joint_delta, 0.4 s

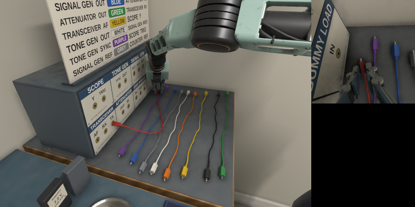R joints -22 85 -63 64 58 40 27, 741 -177 25, 29 -41 -86, -82 -58 0, 15. Torso joints 442. Camera 235 477 440, 54 -67 -51, -79 -62 -3

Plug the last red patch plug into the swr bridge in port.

R498490502508499499489486
